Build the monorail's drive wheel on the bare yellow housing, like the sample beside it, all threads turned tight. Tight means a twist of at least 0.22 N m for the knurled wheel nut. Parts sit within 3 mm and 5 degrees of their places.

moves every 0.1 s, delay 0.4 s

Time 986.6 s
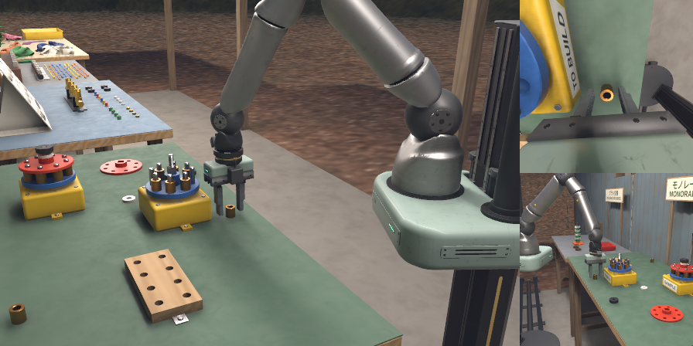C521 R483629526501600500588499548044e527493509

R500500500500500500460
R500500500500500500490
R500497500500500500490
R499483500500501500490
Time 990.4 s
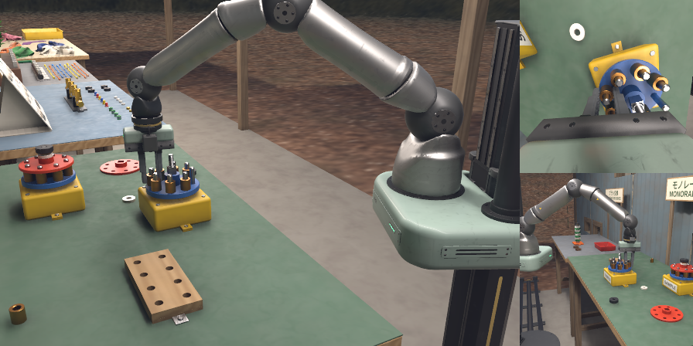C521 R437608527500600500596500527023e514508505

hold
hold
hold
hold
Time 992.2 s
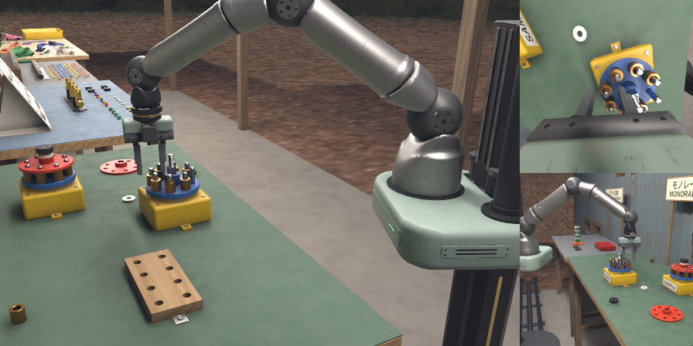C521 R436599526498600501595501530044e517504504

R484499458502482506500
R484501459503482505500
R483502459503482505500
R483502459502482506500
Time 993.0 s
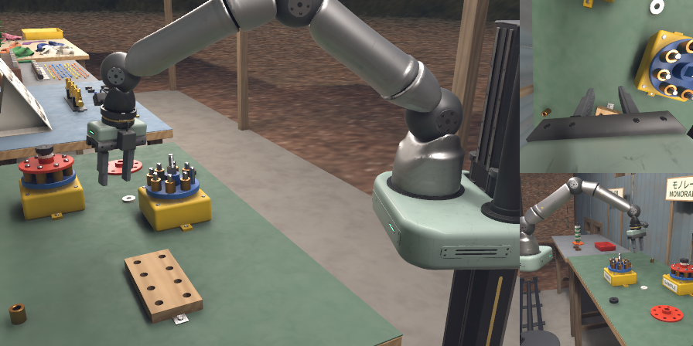C521 R422596491481598503564510576044e518505491

R484506459502482506500
R484507459503482505500
R484508459503482506500
R485509458502482506500
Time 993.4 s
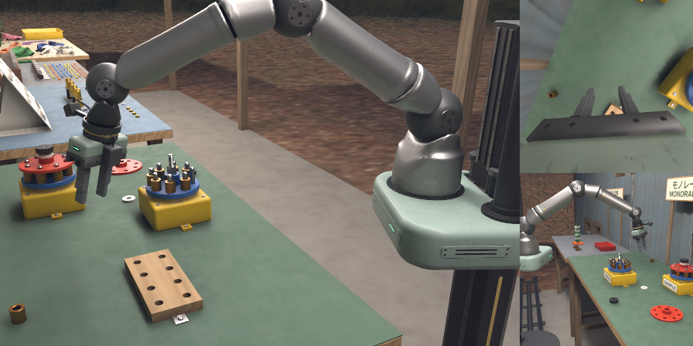C521 R415598473472596501540511591044e515510485

R485510459502482505500
R485511459502482505500
R485513459503482506500
R486516461503482506500
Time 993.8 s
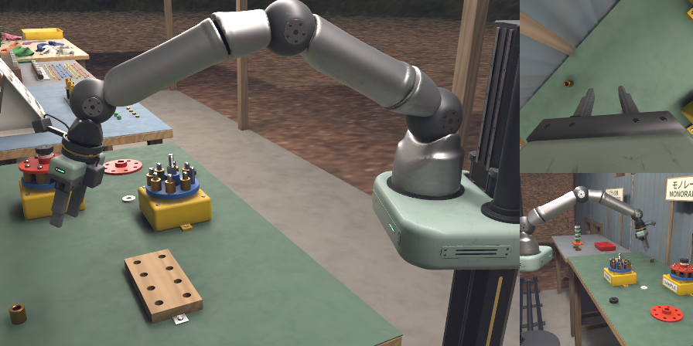C521 R408601454465594496513509599044e512518479

R486519462502482506500
R488524468502483506500
R491528475502484505500
R494525486501489504500
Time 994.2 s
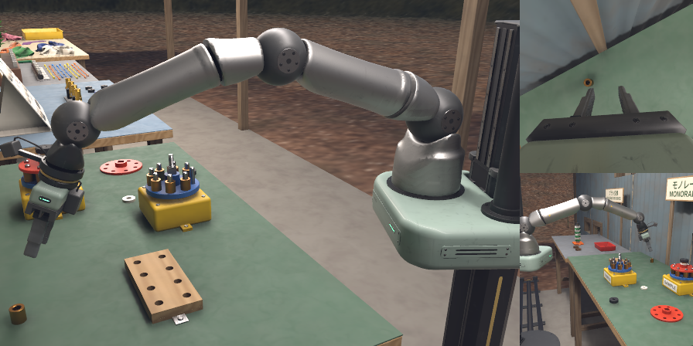C521 R402607436460591490485505599044e508532473

R498518495
R500508500
R500504500500500500500
hold
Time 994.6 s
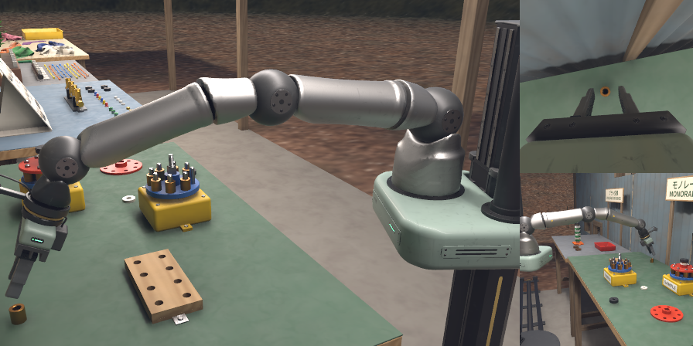C521 R398618425457589483463500593044e505548470

hold
R500512500
R500523500
R499519500
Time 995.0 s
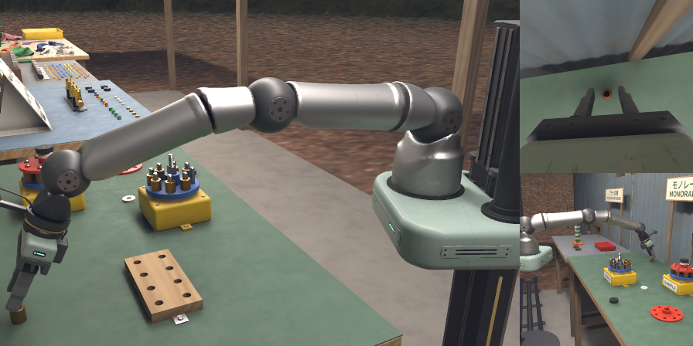C521 R398621425456588482462500593044e505549470

R499507500
hold
hold
R500500500500500500460
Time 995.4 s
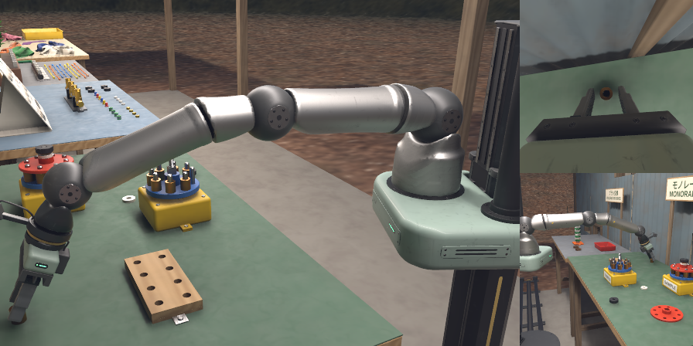C521 R398627425457588482462500593044e504554470

R500500500500500500460
R500500500500500500470
hold
R501498502
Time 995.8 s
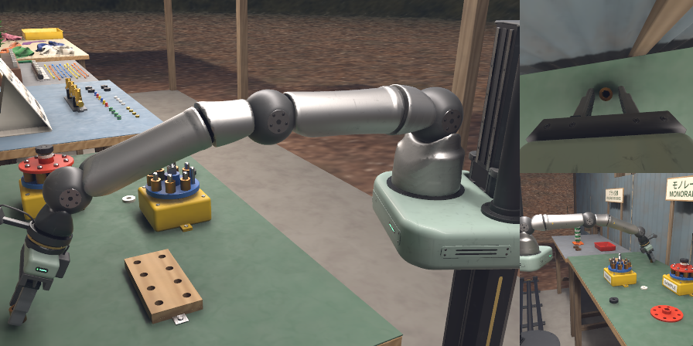C521 R398628425456588482462500593029e504554470

R504487509500501500500
R508476519500503500500
R515476532500505500500
R521484543500505500500
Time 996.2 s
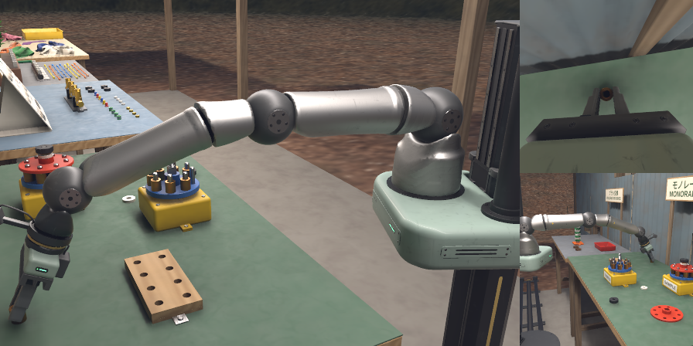C521 R398628425457588482462500593022e504553470

R523490549500505499500
R523495550500506499500
R523499549500506499500
R523502548500506499500
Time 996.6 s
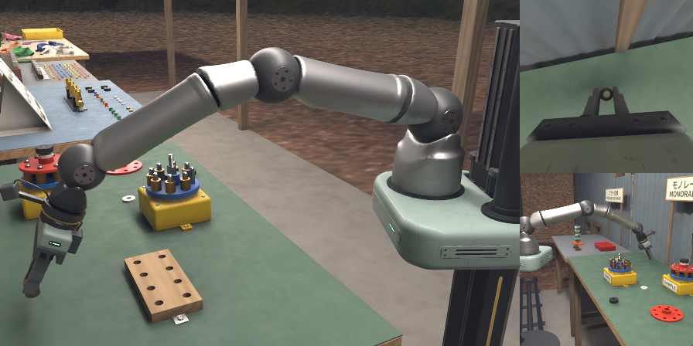C521 R404619439455588485468500595022e508530476

R521509546501505499500
R518516539501505500500
R511517523
R504514507
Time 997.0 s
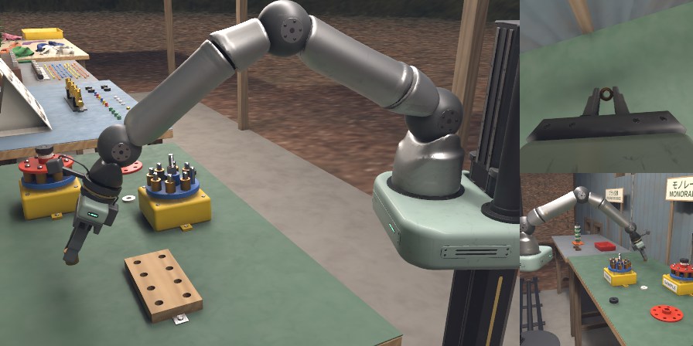C521 R414618460454588488477500597022e513514486

R500508500
hold
hold
hold
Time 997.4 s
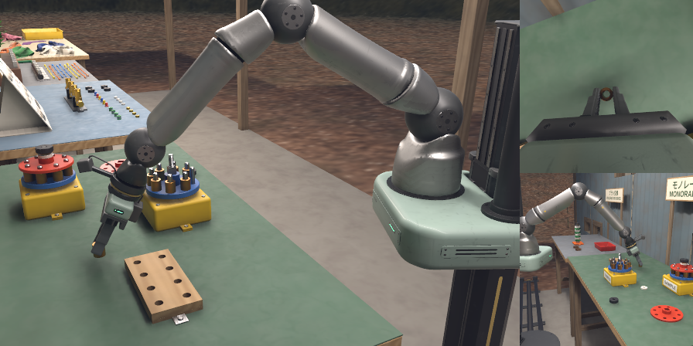C521 R419624471454588491481500598022e513512490

R500505499
R499508499
R499507500
R499504500500500500521
R500502500
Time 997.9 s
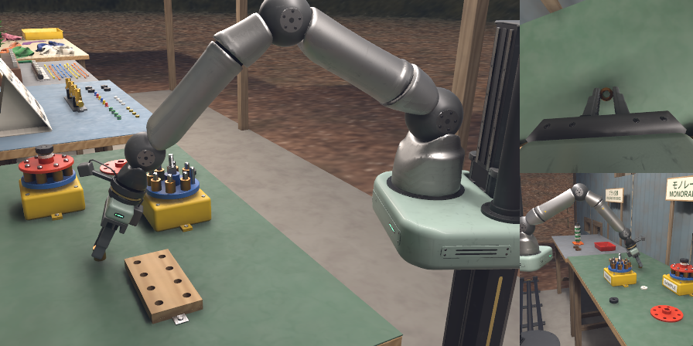C521 R419625471454588491481500598022e512513490

hold
hold
R500499500500501499500
R501492500499504496500
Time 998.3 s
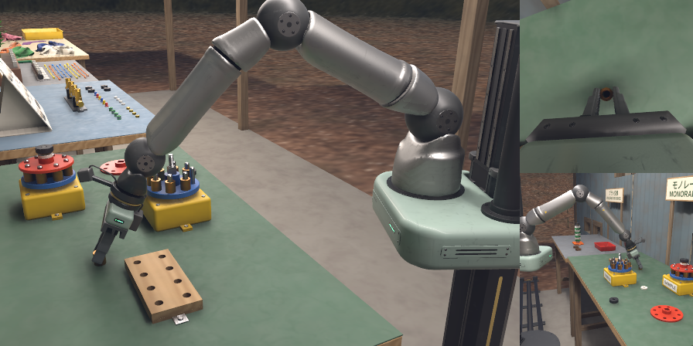C521 R418628471454588491481500598040e511515489

R502485501499507493500
R502482501500509491500
R501482501500511490500
R502481501499512489500
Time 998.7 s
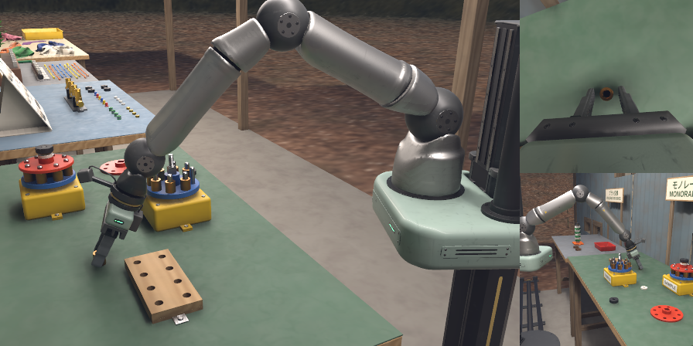C521 R419628471454589492481500598043e511515489

R502481501499512488500
R502481500499512488500
R501484500499512488500
R499496500499512488500
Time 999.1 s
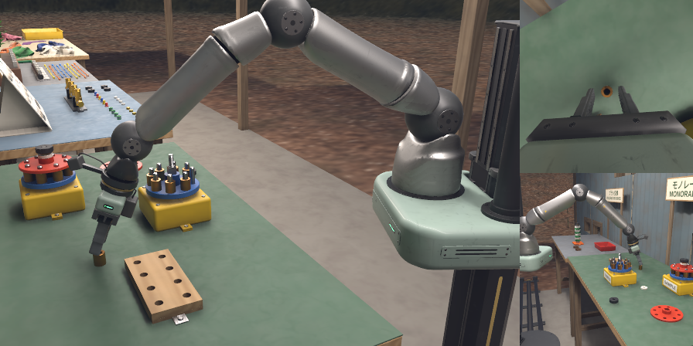C521 R419619471467594497497502600043e513513486

R498510499500512489500
R499518499500511489500
R500518500499510490500
R500517501499506494500
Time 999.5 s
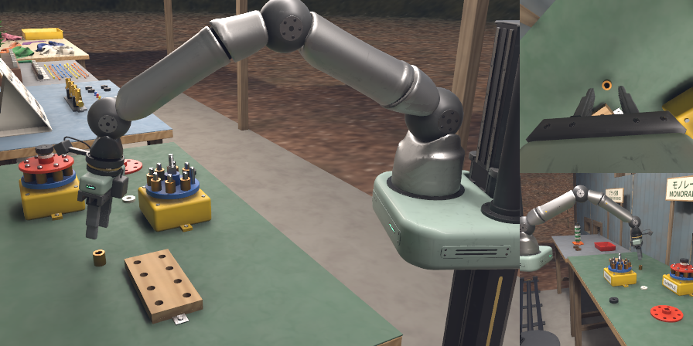C521 R420612471484599499516503599043e510519485

R500514500
hold
R500503500
R500500500
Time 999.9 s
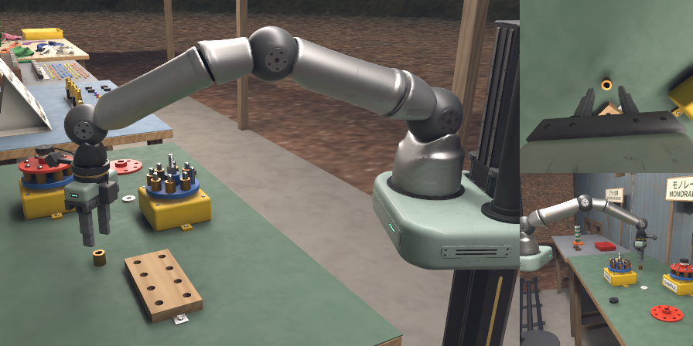C521 R420618471499600500531500595043e505530485

hold
R500502500
R500512500
R500522501
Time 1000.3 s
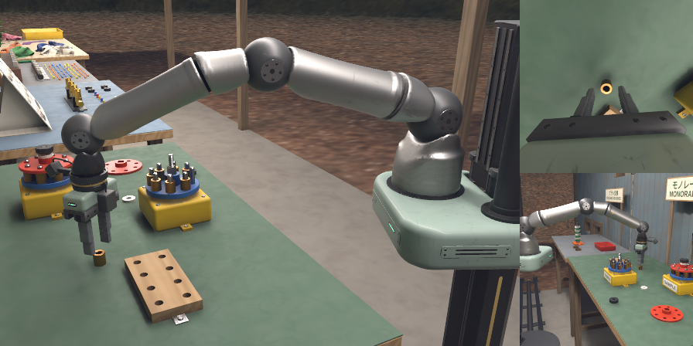C521 R420622471500600500532500595043e504533485

R500518501
R500508500
hold
R500501500
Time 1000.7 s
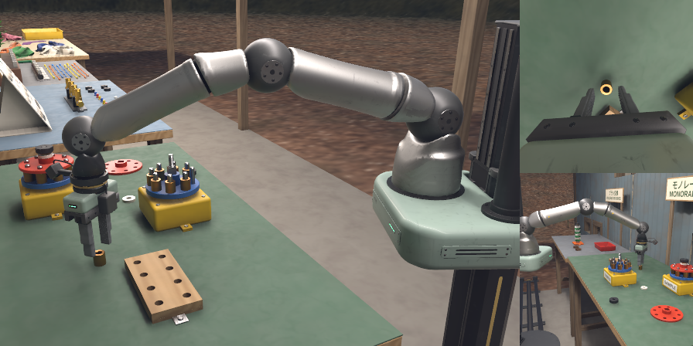C521 R420625471500600500532500595043e503536485

R500500500500500500460
R500500500500500500460
R500500500500500500468
hold
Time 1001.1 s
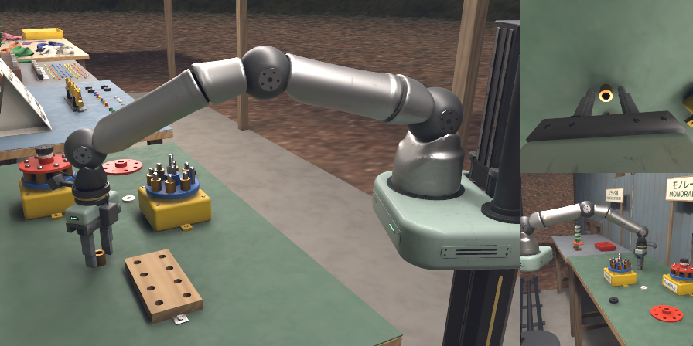C521 R420629471500600500532500595043e503537485

R500498501500501500500
R502484503500505500500
R505467506500509500500
R511457514500512500500
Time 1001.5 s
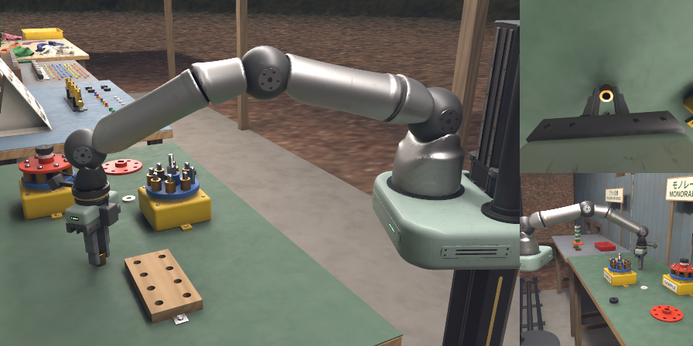C521 R420629471500600500532500595023e503537485

R516458523500515500500
R521462531500517500500
R524466534500517499500
R526470536500517499500
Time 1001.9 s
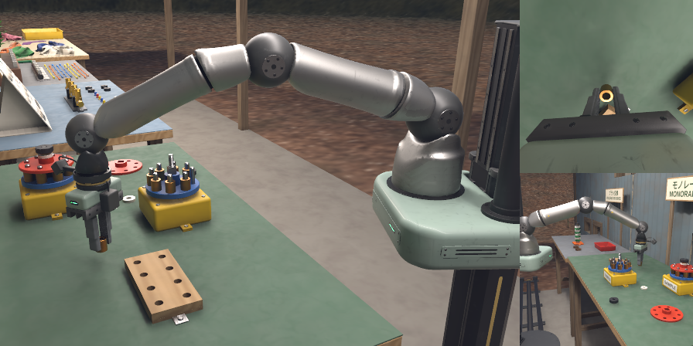C521 R421619473500600500541500591023e505531485

R527473538500517500500
R528476539500517500500
R528478539500517499500
R529481540500516499500
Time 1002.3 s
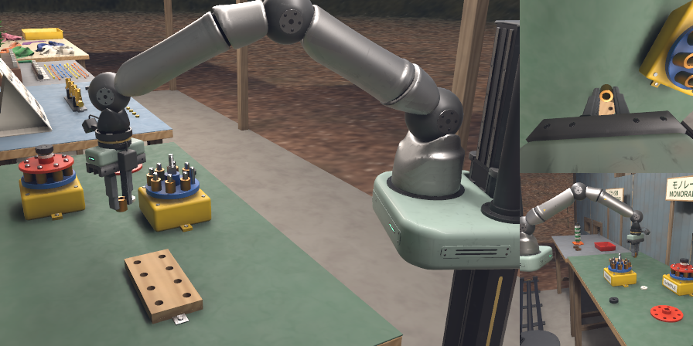C521 R432602489500600500565500576023e516508491

R529484541500516499500
R529487542501517500500
R529492543501517500500
R528504539500516500500
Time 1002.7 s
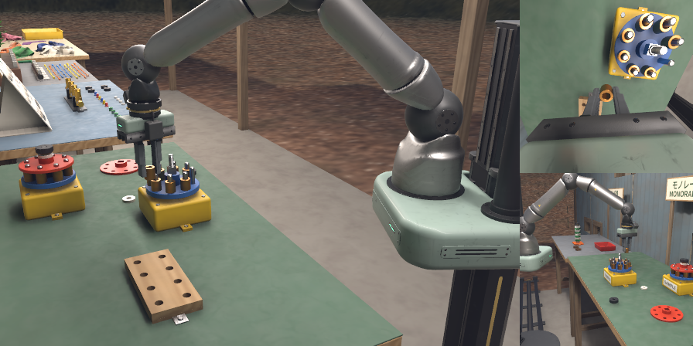C521 R445592506500600500582500557023e526494497

R522515532500514500500
R513517517500509499500
R504514505
R500508501
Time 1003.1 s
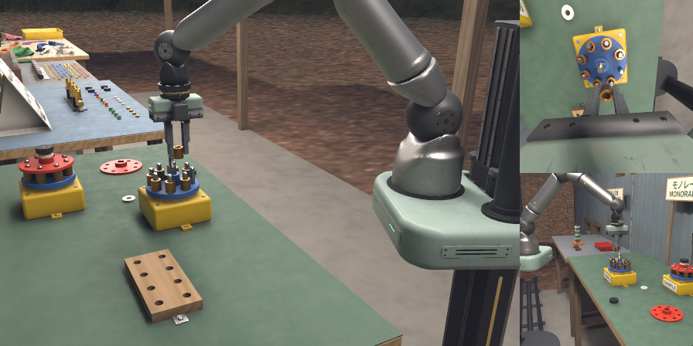C521 R458590524499600500594501534023e534487502

hold
hold
hold
R500505500
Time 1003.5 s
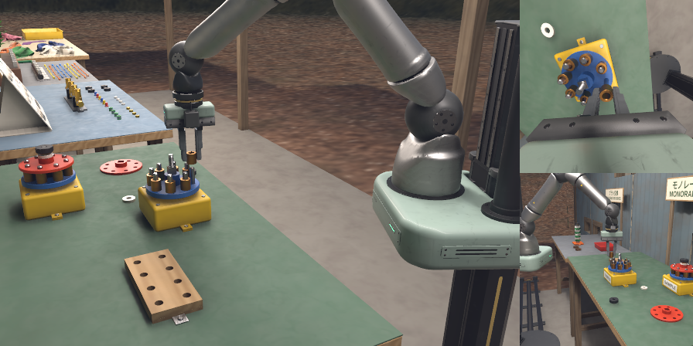C521 R461596529500600500596500527023e533488503

R500511500
R499517500
R499521500
R500524500
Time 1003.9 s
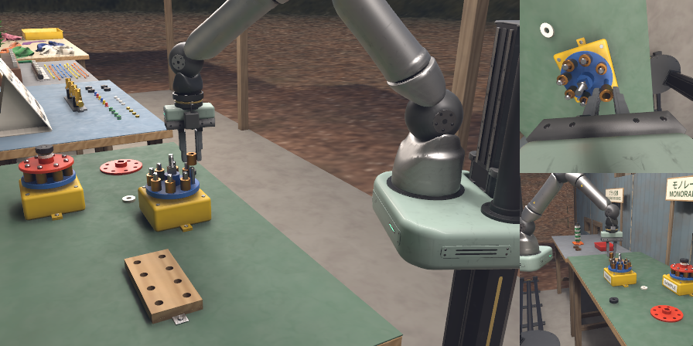C521 R461596529500600500596500527023e532488503

R500522500
R500513500
hold
hold
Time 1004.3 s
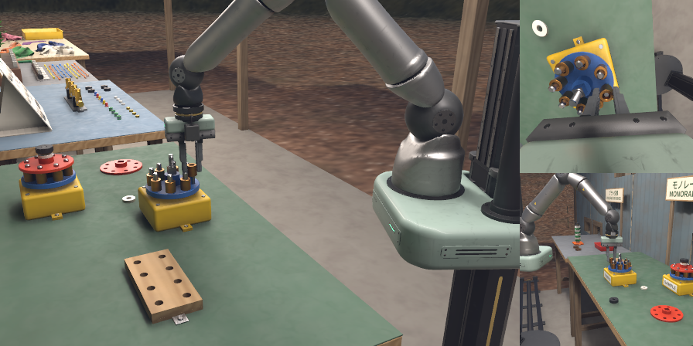C521 R461605529500600500596500527023e528492504

hold
R500500500
hold
hold
hold
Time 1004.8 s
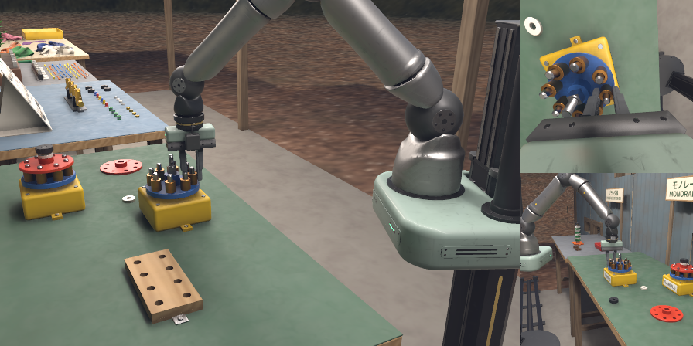C521 R461608529500600500596500527023e527493504

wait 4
R500500500500500500510
R500500500500500500508
hold
hold
R500497500
R500483500
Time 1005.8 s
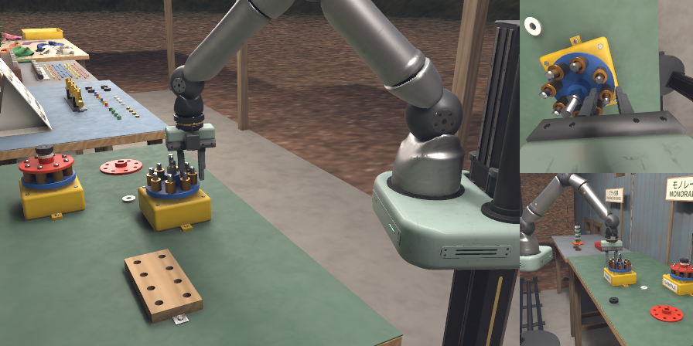C521 R461608529500600500596500527031e527493504

R499468500501499501500
R498455502504496503500
R496449505506493505527
R492447511507492506500
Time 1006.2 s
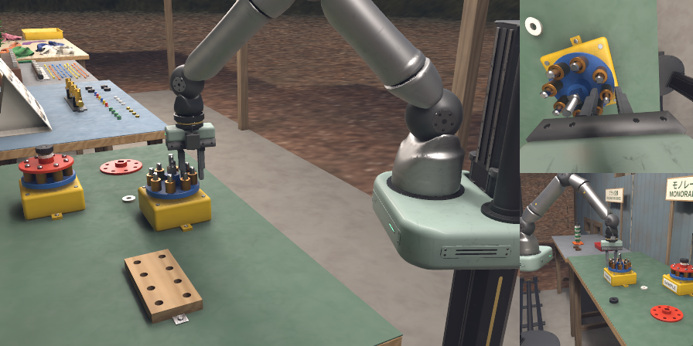C521 R461607529500600500596500527031e527493504

R487449517508492506500
R480456526508492506500
R475464533508492506500
R470477540508492506500
